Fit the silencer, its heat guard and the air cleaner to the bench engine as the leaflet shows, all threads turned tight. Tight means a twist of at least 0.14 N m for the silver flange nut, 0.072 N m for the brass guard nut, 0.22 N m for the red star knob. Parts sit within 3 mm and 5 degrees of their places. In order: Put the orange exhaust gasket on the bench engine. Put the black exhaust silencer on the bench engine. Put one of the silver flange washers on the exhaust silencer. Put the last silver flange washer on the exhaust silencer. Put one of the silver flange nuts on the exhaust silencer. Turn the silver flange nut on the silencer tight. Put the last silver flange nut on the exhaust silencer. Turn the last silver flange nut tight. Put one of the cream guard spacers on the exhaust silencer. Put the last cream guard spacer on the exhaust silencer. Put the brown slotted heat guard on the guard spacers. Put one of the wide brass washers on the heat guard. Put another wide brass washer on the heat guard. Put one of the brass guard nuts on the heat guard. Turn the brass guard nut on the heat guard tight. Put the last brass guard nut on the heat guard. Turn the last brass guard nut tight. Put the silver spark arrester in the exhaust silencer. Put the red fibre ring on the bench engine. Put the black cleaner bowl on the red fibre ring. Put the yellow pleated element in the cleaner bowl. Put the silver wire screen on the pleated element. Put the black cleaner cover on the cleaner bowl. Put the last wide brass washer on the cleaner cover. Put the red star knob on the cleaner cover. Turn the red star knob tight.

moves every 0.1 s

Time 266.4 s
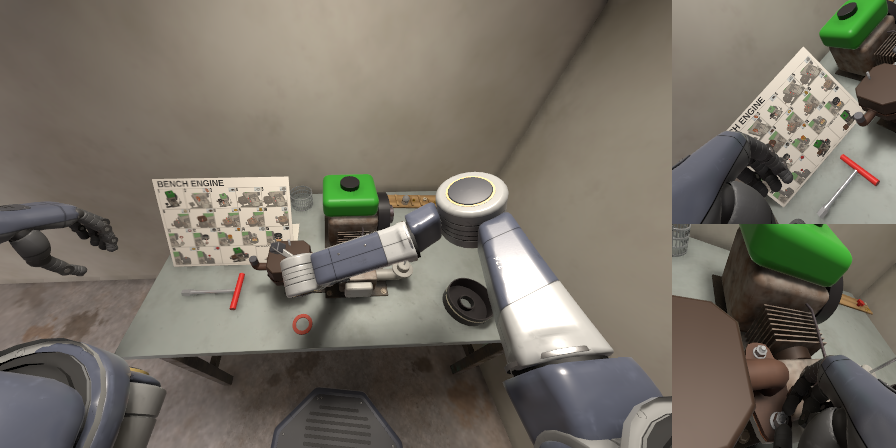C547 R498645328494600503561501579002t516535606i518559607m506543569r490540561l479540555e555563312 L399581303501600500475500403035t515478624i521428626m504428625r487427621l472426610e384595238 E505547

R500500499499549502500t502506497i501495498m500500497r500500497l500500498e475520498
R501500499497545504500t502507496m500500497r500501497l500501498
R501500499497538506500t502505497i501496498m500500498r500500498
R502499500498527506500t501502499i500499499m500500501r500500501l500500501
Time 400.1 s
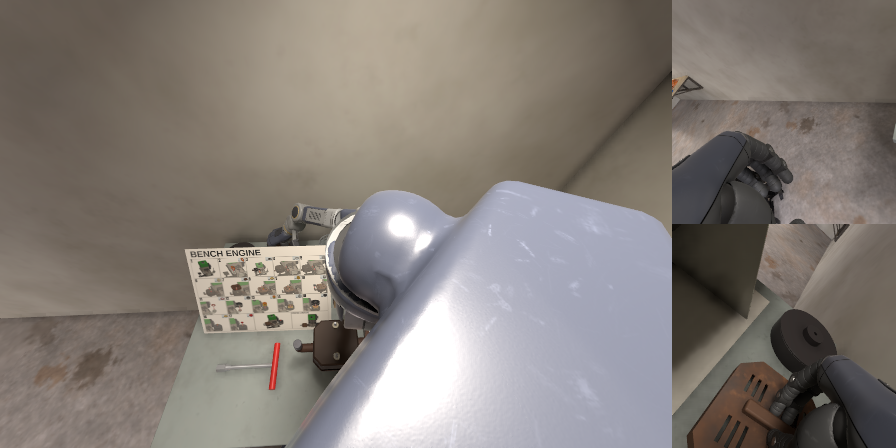C547 R447688381501600500400501496009t515535624i524559625m507559626r490541558l479540553e528603343 L394580163500600500580500439035t515478624i521428626m504428625r487427621l472426610e446594122 E438547

R501464500r500501499l500501499e514478510
R501458499500502500500e516475510
R501455499500505500500e517472509
R501454499500508500500r499501499l500501499e517469508
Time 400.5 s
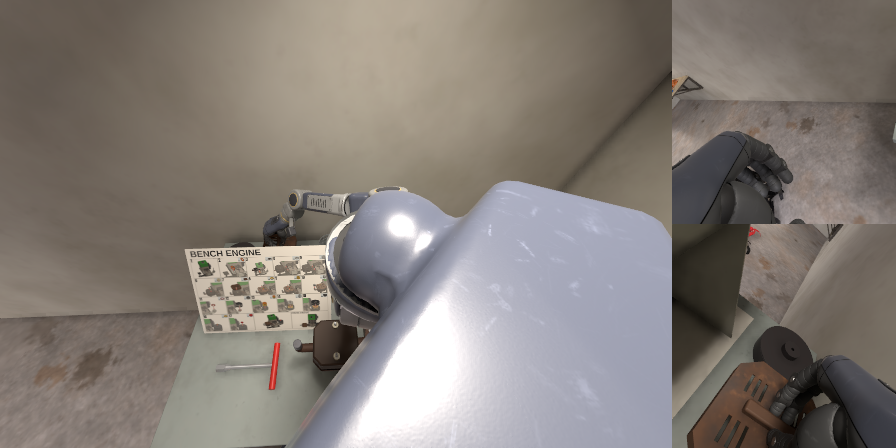C547 R447671381501600500400501499009t515535624i524559625m507559626r490542557l478541552e535592347 L394580163500600500580500439035t515478624i521428626m504428625r487427621l472426610e446594122 E438547

R502454498500511501500e516465508
R503455496500514500500
R503454495499516500500
R503454493499517501500e512455503
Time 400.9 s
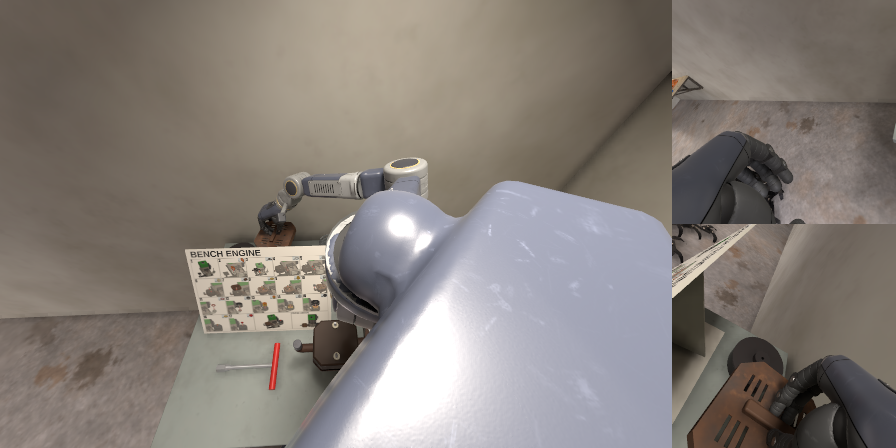C547 R448651380501600500402501519009t515535624i524559625m507559626r490542556l478542551e542575350 L394580163500600500580500439035t515478624i521428626m504428625r487427621l472426610e446594123 E438547

R505456492500517500500e508451502
R506456490500517500500e507451498
R508456487499517500500e508455494
R510458484499517500500e508458491
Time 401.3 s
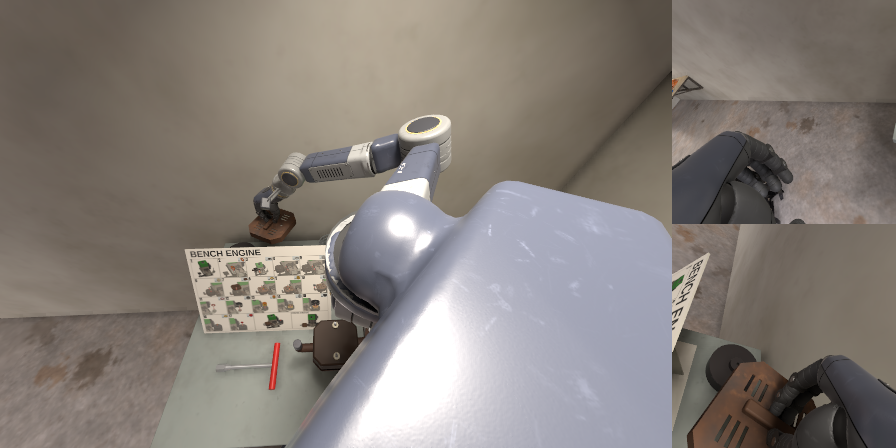C547 R450631376501600501410500544009t515535624i524559625m507559626r490542556l478542551e546554349 L394580163500600500580500439035t515478624i521428626m504428625r487427621l472426610e446594123 E438547

R513462480499516500500
R515468474499515500500e516482488
R517477473500513500500e517494489
R515492477500510500500e512499493
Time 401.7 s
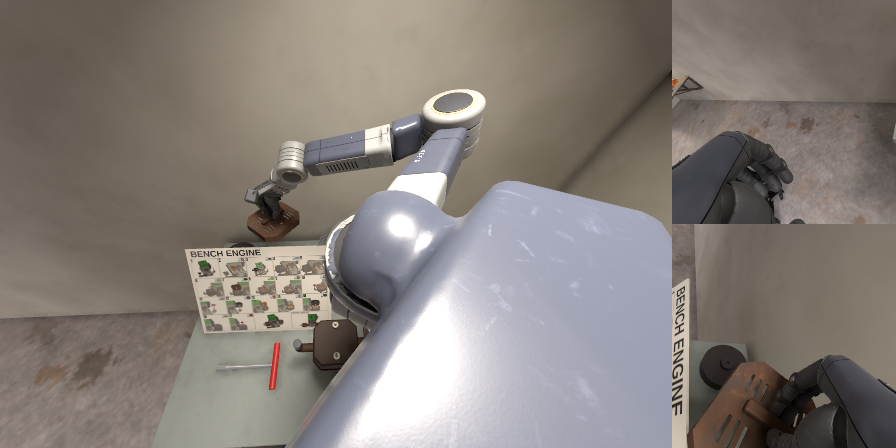C547 R457618366501600501422500563009t515535624i524559625m507559626r490542556l478542551e553544344 L394580163500600500580500439035t515478624i521428626m504428625r487427621l472426610e446594123 E438547

R511503483499506500500e506500496
R505504491499503501500e502500498
hold
hold
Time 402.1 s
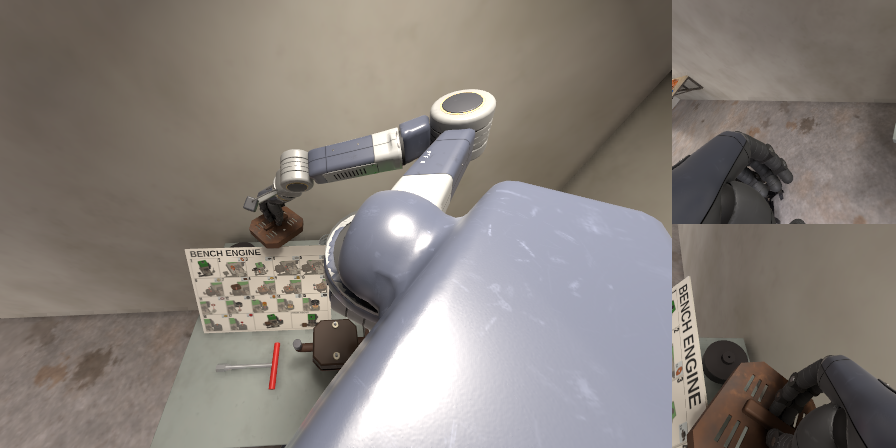C547 R459619361500600500426500567009t515535624i524559625m507559626r490542556l478542551e555544343 L393580163500600500580500439035t515478624i521428626m504428625r487427621l472426610e446593123 E438547

hold
hold
hold
R502499499
R502500498500500499500
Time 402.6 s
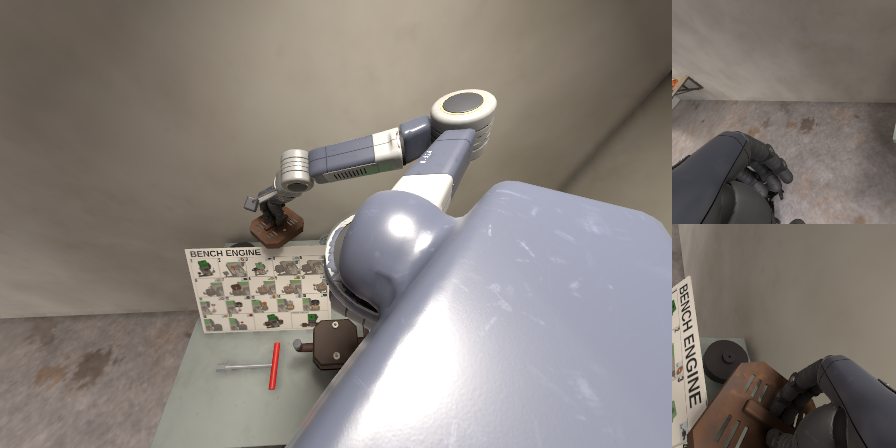C547 R459619361500600500426500567009t515535624i524559625m507559626r490542556l478542551e555544343 L394580163500600500580500439035t515478624i521428626m504428625r487427621l472426610e446593123 E438547

hold
hold
hold
R499487495e503506500
